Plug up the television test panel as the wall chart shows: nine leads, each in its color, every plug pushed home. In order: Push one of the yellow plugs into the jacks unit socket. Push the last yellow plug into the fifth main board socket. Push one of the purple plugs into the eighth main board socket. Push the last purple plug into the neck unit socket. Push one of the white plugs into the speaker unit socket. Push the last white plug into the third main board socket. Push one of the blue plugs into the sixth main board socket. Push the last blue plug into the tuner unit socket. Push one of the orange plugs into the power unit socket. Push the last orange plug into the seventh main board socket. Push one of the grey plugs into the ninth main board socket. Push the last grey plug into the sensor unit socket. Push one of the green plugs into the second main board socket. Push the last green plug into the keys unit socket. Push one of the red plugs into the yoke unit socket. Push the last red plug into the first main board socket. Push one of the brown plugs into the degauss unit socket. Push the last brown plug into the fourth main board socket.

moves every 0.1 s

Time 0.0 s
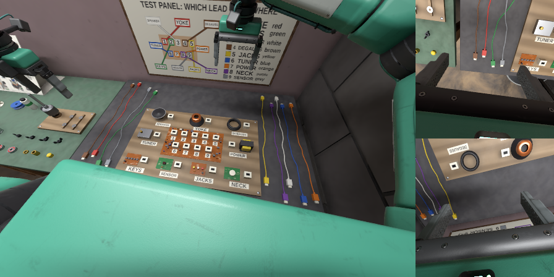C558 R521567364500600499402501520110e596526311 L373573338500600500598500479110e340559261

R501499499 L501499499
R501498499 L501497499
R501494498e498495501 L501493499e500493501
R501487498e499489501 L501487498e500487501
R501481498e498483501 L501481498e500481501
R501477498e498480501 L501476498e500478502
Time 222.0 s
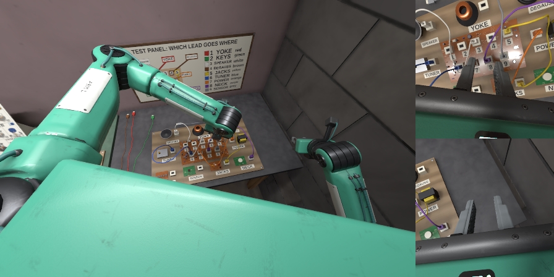C558 R595624326514571569599491490030e617633214 L504631340483591537593527475030e430557346

L466492538483519513500
L462497543483519514500
L461499545483519514500
L460500546483519514500
L460500546484519513500
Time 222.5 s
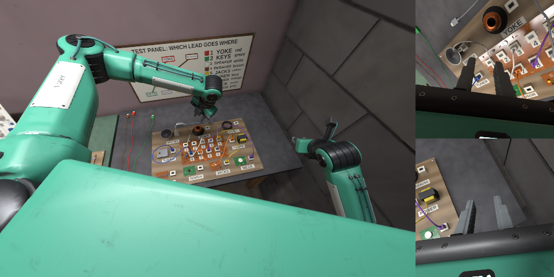C558 R595624325514571569599491490030e617634214 L485630364469594516569533436030e415550344

L462504542484519513500e500498500
L465512538484519514500e508503502
L470523533483520514500e518510505
L474535527483520514500
L479543522484520514500
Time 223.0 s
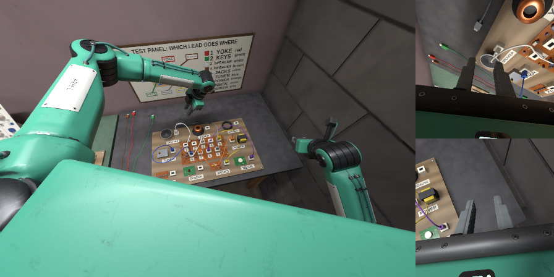C558 R595624325514571569599491490030e617634214 L469641382450587501535522409030e419553344

L481549519484520514500
L483548517485519513500
L485543514487517512500e536533499
L488534511490513509500e532527498
L492523507493510506500
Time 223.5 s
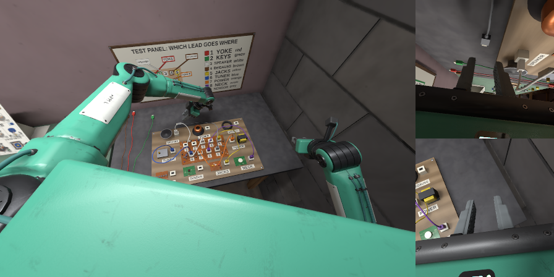C558 R594624325514571569599491490030e617633214 L460664390433574498504501400030e437571344

L496513504496506503500
L499505501
hold
hold
hold
hold
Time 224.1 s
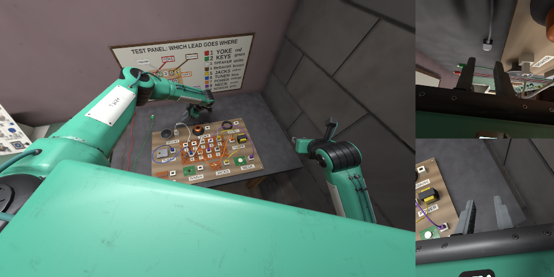C558 R595624325514571569599491490030e617633214 L461665391432573498502500400030e438572344

L496503498
L491508498500499501500
L485515497500497501500
L482519497501496500500
L482520497501496500500
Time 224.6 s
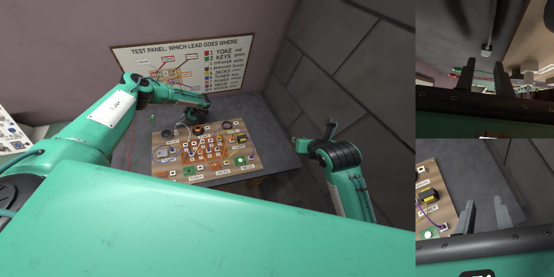C558 R595624325514571569599491490030e617633214 L454672390432573496507500400030e436576343

L486517497
L492513498500499500500
L495509498
L498506499
L498505498
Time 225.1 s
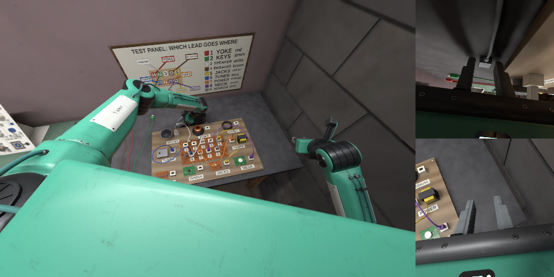C558 R595624325514571569599491490030e617633214 L451679390431573494508500400030e436581342

L499503499
L499501499
hold
hold
L499501499500500499470
hold
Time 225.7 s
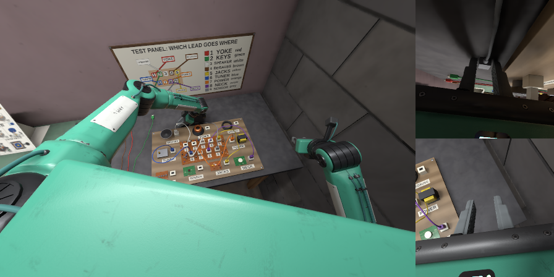C558 R595624325514571569599491490030e617634214 L451679390432573494508500400018e436582342

hold
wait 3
L499498499
L500494499
L502485498499501499500
L504476496498503497500e490480505
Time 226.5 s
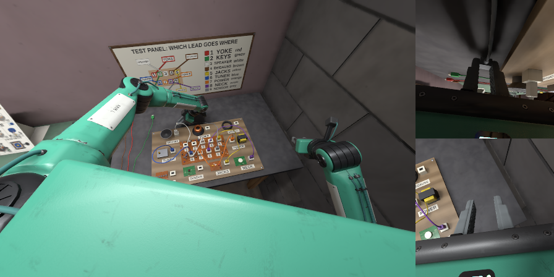C558 R595624325514571569599491490030e617634214 L452675389433574495507499400017e435580342

L505466493495505493500e481471507
L507459491492507490500e473466505
L508453488489510487500e466465502
L509450485488513484500e462465499
L509448484487514482500e460466495
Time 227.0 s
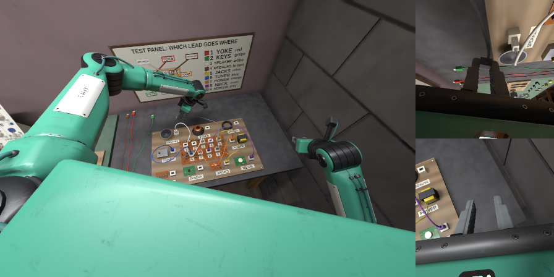C558 R595624325514571569599491490030e617633214 L457652384449586493486484402017e418561344

L509448483486514483500e465470493
L510448482486514483500e468475492
L511451479486514483500e472481491
L513458474486514482500e475487491
L515468468486514482500e478492491
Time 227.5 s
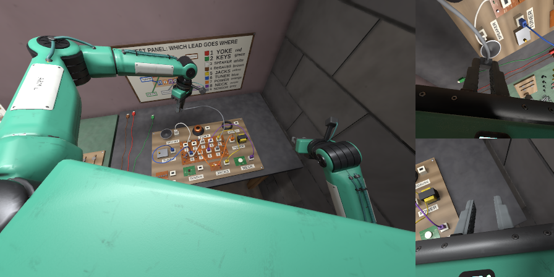C558 R595624325514571569599491490030e618633214 L463628373474595481455471416017e401549339

L518480460486514482500
L522488452486514482500
L524495447486514483500
L524498446486514483500
L524499445486514482500e493516496
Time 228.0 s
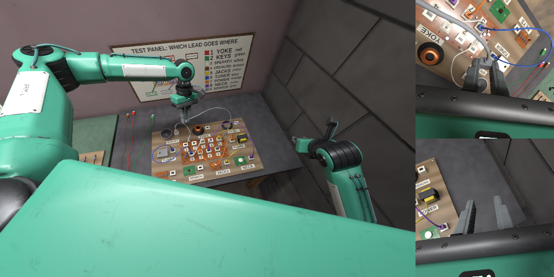C558 R595624325514571569599491490030e618634215 L474624348496592462426472438017e392552335

L524500445486514482500e493516496
L522505447486514482500e496520497
L520511451486514482500e500526498
L518518457486514482500
L516524461487514483500
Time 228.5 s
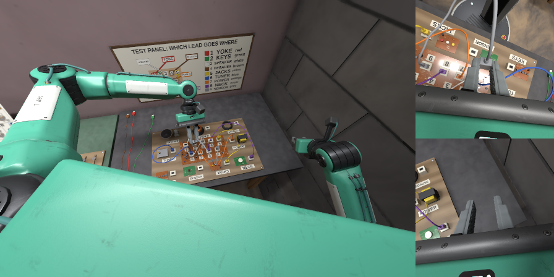C558 R595624326514571569599491490030e617634214 L485630323511579440407487466017e391563334

L512528468489512485500
L509529475491510487500
L506530482493507491500
L504529489496504495500e509519499
L501529494e508513500
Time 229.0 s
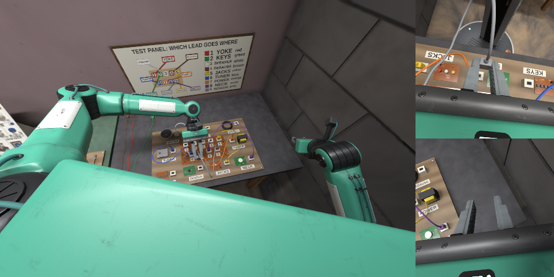C558 R595624326514571569599491490030e618634214 L489645314514568428402499480017e394579332

L500529497
L499529499
L499528500
L499525499
L499521498
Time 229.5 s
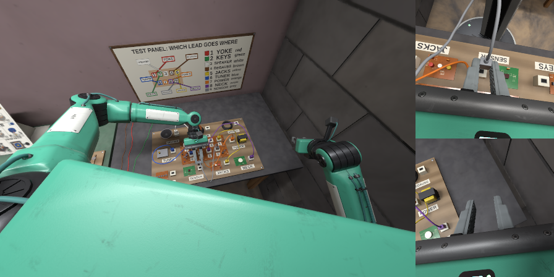C558 R595624325514571569599491490030e617634214 L489660313514568428402499480017e398586331

L499516499
L499510499
L500504500
hold
L500499499
